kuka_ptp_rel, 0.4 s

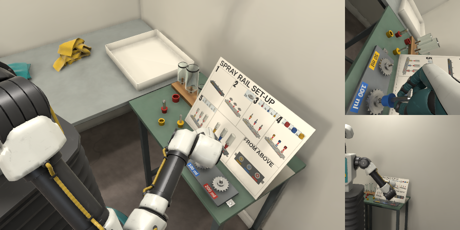R joints -10 40 111 54 -52 -52, 427 -342 873, 34 -16 -92, 58 81 7, 0, tips 15 36 124, 16 57 126, 7 45 63, -10 42 56, -22 42 51. Torso joints 420. Base. Camera -84 -578 1631, 56 40 -72, 59 -81 0

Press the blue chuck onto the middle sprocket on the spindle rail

PTP_REL {A1 0.39, A2 -1.82, A3 -2.02, A4 -0.14, A5 0.32, A6 -2.40}
